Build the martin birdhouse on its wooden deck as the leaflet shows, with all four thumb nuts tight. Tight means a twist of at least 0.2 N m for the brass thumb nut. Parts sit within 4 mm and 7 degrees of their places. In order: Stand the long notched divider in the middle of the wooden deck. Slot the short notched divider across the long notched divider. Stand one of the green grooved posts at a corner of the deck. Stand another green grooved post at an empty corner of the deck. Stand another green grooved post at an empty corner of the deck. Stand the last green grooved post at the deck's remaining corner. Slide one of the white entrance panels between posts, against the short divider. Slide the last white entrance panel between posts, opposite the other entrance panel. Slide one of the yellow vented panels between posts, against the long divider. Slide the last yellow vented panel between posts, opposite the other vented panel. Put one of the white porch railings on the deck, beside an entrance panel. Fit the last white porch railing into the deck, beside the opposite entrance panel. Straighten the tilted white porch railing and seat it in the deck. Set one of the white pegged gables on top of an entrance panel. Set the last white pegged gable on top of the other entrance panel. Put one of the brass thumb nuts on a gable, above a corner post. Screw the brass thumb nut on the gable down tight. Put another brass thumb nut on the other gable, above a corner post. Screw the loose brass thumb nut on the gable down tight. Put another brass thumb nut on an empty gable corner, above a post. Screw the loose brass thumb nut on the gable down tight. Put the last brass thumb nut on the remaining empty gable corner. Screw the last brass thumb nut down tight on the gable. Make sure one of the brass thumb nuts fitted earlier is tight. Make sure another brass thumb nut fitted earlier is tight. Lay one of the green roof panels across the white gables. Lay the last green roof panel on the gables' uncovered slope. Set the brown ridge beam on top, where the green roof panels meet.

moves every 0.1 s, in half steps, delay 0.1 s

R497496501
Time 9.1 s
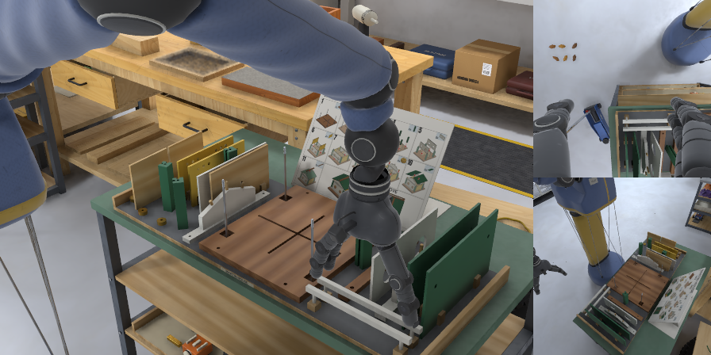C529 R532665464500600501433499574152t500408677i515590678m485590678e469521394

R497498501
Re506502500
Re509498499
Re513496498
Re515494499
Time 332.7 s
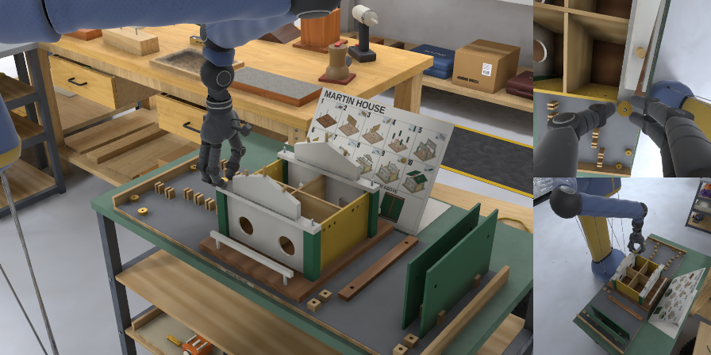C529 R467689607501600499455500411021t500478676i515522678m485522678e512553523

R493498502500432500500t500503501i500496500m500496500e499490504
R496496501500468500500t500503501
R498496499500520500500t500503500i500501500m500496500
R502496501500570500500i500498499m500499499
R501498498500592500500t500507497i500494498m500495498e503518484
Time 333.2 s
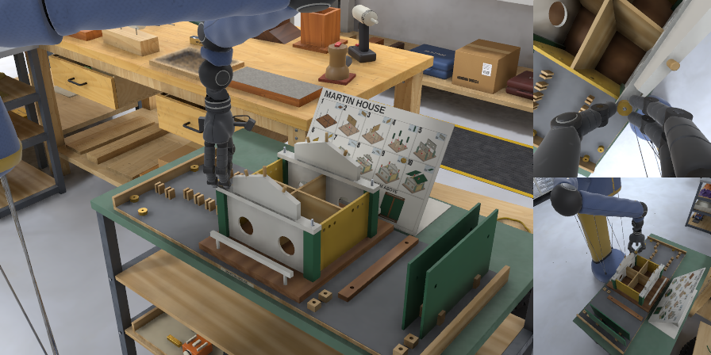C529 R467689607501600499462499408017t500480677i515521678m485520678e511553523

R501498498501596498500t500512495i500490497m500491497
R499498497501598498500t500513495i500490497m500490497
R497498497500598500500i500490497m500487496e502520482
R497498497500596500500t500507497i500494498m500492497
R497498497500596500500t500502500i500499500m500499500
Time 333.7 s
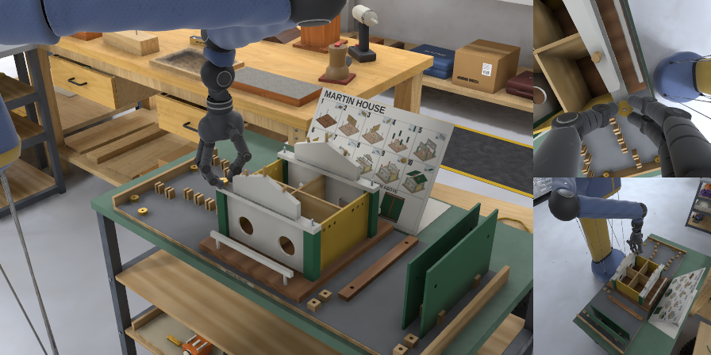C529 R467689606500600500403500476013t500482676i515517677m485520678e512558519

R497498497500582500500t500499500i500502500m500502500e502514482
R497498501500512500500t500498500i500503500m500503500
R497498503500440500500t500497500i500503500m500503500
R496498505500410500500
R496496505500406500500m500501500e500482513
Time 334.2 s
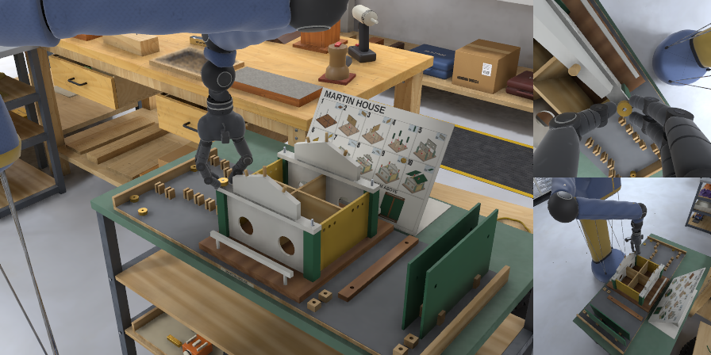C529 R467689606500600500405500470020t500479676i515521678m485523678e512558519

R497496503501406498500m500499500
R495496502501406498500
R493498502500406500500e499486510
R495498502500404500500t500498500i500501500
R495498502500420500500t500503500i500496500m500495500
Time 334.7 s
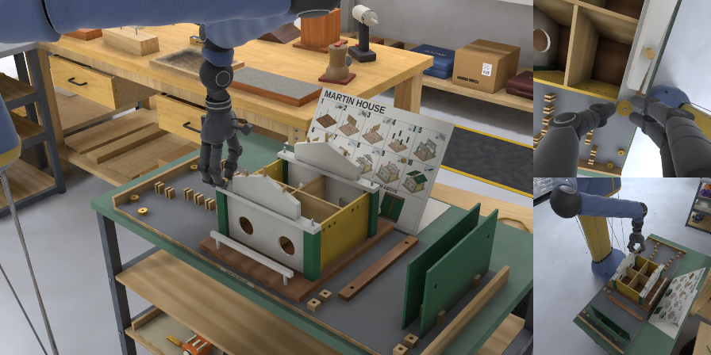C529 R467689607501600500466500406021t500478676i515522678m485523678e512553523

R496498501500454500500e499492502
R497496501500480500500
Rt500501499i500499499m500498499
Rt500505498i500495498m500494498
Rt500511495i500490496m500490496
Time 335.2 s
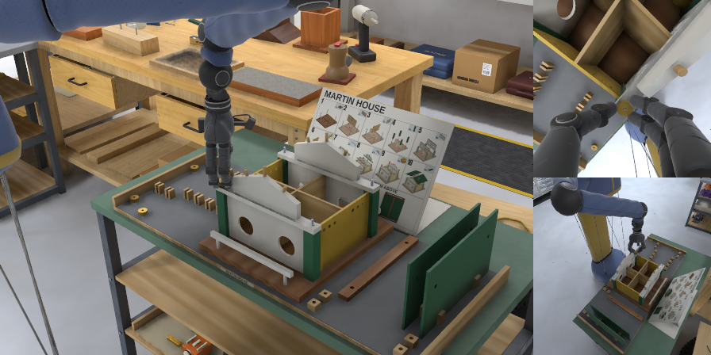C529 R466689607501600500488500401016t500482675i515520678m485520678e511552524

hold
R498496499500518500500t500511496i500489497m500488496
R500496500500558500500
R501496498501588498500i500490497m500489496
R501496498501596498500t500510496i500491497
R501496498500596500500t500511496i500490496e502514488
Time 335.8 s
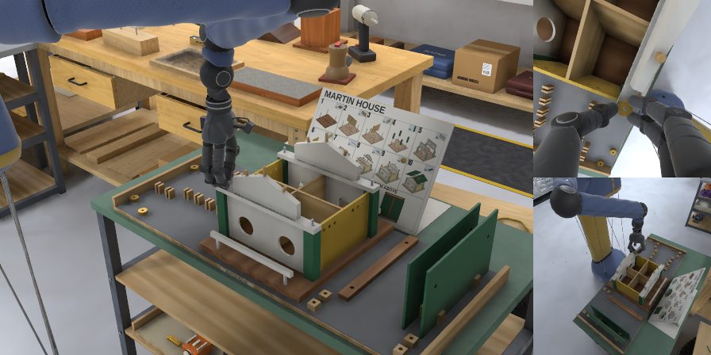C529 R467689607501600500444500417014t500482675i515519678m485519678e512556521

R499496497500596500500
R499496497500596500500t500509496i500492497m500491497e502516482
R499496496500596500500t500504499i500497499m500496499
R498496495500596500500t500499500i500501500m500501500e502514482
R497496497500544500500t500498500i500502500m500502500
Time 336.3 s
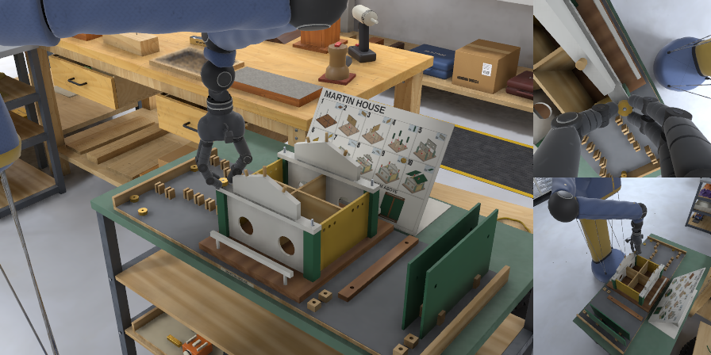C529 R467689606500600500400500495015t500482676i515519678m485520678e512559518

R497496501500464500500t500497500i500503500m500503500
R496496505498418499500
R494498504498406499500e500486513
R495498502500406500500t500498500
R497498503500406500500t500498500
